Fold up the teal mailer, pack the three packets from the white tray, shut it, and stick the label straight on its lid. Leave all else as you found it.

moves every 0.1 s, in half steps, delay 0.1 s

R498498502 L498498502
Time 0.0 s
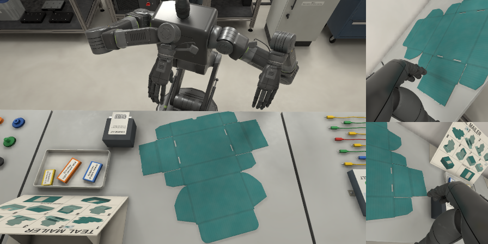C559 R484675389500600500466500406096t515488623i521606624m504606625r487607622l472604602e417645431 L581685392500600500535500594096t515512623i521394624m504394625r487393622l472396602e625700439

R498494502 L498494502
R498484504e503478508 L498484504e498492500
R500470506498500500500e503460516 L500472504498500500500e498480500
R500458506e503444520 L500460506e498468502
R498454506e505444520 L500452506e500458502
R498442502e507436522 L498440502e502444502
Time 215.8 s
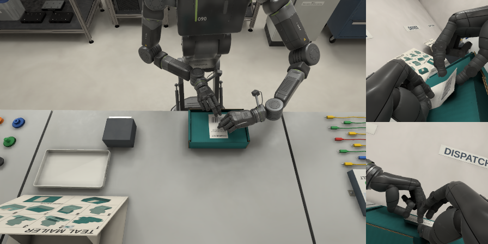C559 R538698378540548422492417445015t513529624i524559625m506559625r490541564l478539558e456699474 L541702363436575483573566519000t521455581i518450625m506457575r490460566l478461560e633671434

R500494524 Li501509496
R497496520t499503500
R497498514t498503500 Li502511496
Li502512496
R498500498t499501500 Li503516493
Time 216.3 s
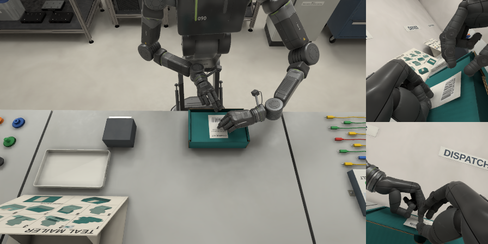C559 R538697384541548422492417445011t516533624i524559625m506559625r490541566l478539559e455698478 L541702363437575483573566519000t521455581i517449625m506457575r490460566l478461560e633671434

Li502514494
Li503515493
Li502513494
Li502512495
R500502494 Li502511495
R499502492
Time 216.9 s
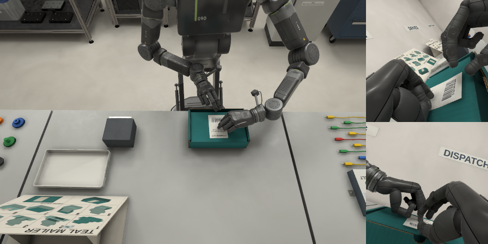C559 R538697384541548422492417445011t515534624i524559625m506559625r490541566l478539559e455698478 L541702363436575483573566519000t521455581i517451625m506457575r490460566l478461560e633671434

Li502512495
R500500494 Li502511496
hold
Li502512495
R498500496t500498500i500502500m500502500 Li503515494
R482486495t500493500i500508500m500508500 L498520498
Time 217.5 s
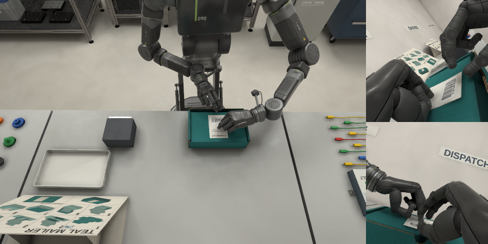C559 R539697383541548422492417445011t515534624i524559625m506559625r490541566l478539559e455698477 L541702363436575483573566519000t521455581i517450625m506457575r490460566l478461560e633671434

R458466495502500502500t500488500i500513500m500513500 L498510504i503515493
R431462489502498506500t500484500i500516500m500516500e440480506 L499502508
R415472484503494512500t500486500i500513500m500513500 L499496512
R406486476501492518500i500508500 L499496520i503513494
R402492475503492520500 L500500530
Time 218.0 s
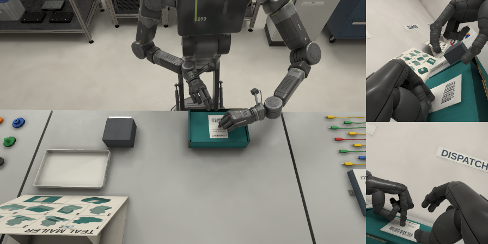C559 R524691381540551424498418443047t515516624i524578625m506578625r490541566l478539559e440693477 L541701364438576483574564520000t521455581i519460621m506457575r490460566l478461560e635670435

R400494473503490520500 L500502532
R400494473503490520500 L500504528i502507496
R400496471501492522500 L499510518i501505497
R402496471503492522500 L499518510i501504498
R410498472503492520500 L500514506i501504498
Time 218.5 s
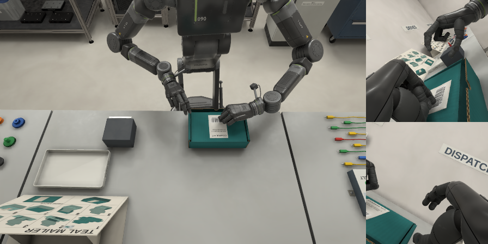C559 R500691374536560428517420442052t515514624i524580625m506580625r490541566l478539559e414675470 L541701370438576483574565520000t521456580i519463620m506457575r490460566l478461560e638670439

R420498477503492516500 L499506508i501504498
R447498484501496512500 L497502514i501504498
L498502524e513494509
L500502528i501503498
R502500502500500500500 L502504528i501503499
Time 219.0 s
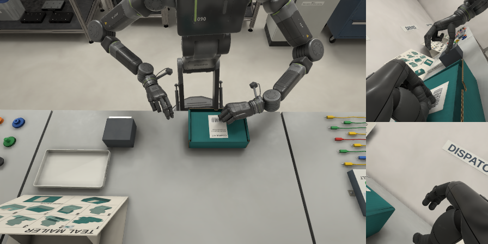C559 R486690370533564431528423442052t515514624i524580625m506580625r490541566l478539559e405664468 L541701373438577483574564520000t521456580i519461621m506457575r490460566l478461560e640669441

L501510520i500501499
L501518508i500501499
L500518502i499502499
hold
L500518498i500502499
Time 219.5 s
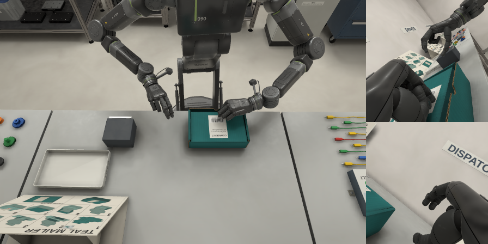C559 R486690371533564431528423442052t515514624i524580625m506580625r490541566l478539559e405664468 L541702377438576483574565520000t521456581i518459622m506457575r490460566l478461560e641669443

Li500501499
hold
hold
L498486496
L502460496500498498500
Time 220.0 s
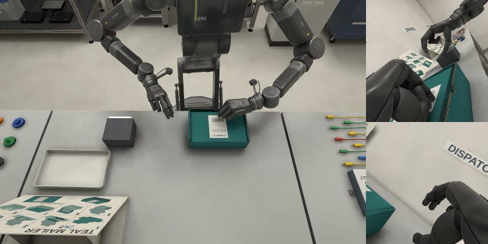C559 R486690371533564431528423442052t515514624i524580625m506580625r490541566l478539559e405664468 L541702377438576483574565520000t521456581i518457622m506457575r490460566l478461560e641669442

L512442493500496500500
L534446492502492498500i499497502e534456502
L561464486502486498500i499496502e541456517
L585478480502480496500i499496502
R502498500 L601488477502476496500i500498501
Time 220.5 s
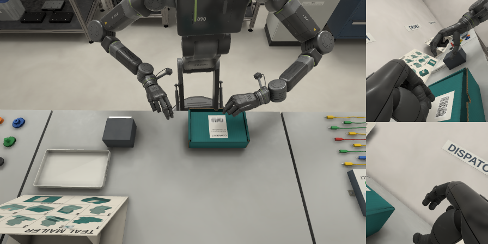C559 R486691370533564431528423442052t515514624i524580625m506580625r490541566l478539559e405664468 L549692374441578480573563526000t521456580i518455624m506457575r490460566l478461560e649659445

L607490475502474494500
L607492475504474494500i500498501
L605490475504476494500
L591492480504478496500e526466534
Re502504504 L575494483502482496500e520470525
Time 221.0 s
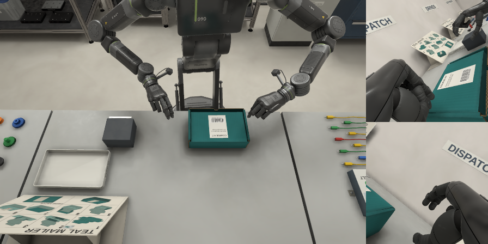C559 R486690370533564431528423442052t515514624i524580625m506580625r490541566l478539559e405664468 L576689368450581470569559543000t521456581i518452625m506457575r490460566l478461560e658651456

L543498489
L518498495500496498500
L500500498
hold
hold
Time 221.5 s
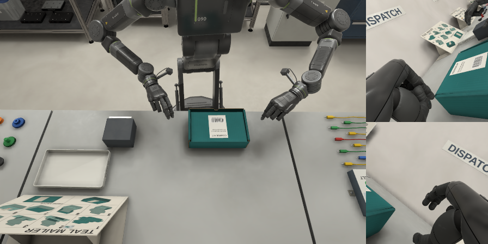C559 R486690370533564431528423442052t515514624i524580625m506580625r490541566l478539559e406664469 L583689366453582467567557547000t521456581i518452625m506457575r490460566l478461560e659649458

hold
hold
L498500498
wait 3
Lt500500502i499497501
Lt499502517i499483504m500499511r500501505l500501501
Lt497519538i500465504m499491531r499498526l501503514
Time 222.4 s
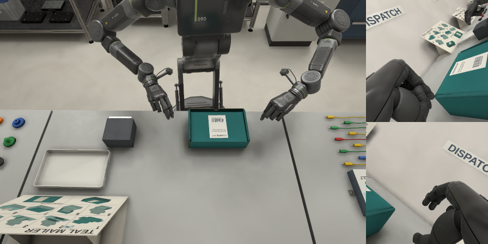C559 R486690370533564431528423442052t515514624i524580625m506580625r490541566l478539559e406664469 L583689366453582467567557547000t521455582i517450625m506457575r490460566l478461560e659649457

Lt496542539i502457500m498462546r498471551l499490539
Lt496552523i504464497m498441536r498443548l495456546
Lt498536506i504475495m499449517r499443526l493435525
Lt499517499m500473502r499461504l496451504
Lt500507498i501494498m500491499r500482498l499475493
